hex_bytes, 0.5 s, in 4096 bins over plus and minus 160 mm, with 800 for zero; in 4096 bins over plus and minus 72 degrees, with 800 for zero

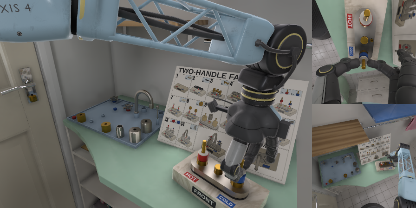R 197 324 347, 0 100 0, 74 0 67, 16, tips 0 -22 158, 30 100 174, 0 18 160, -30 100 174. Camera 1250, 0 40 92, 100 1 0

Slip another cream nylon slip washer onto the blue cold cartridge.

7FF80684E800800800FCE800800800800800800800800800800800800
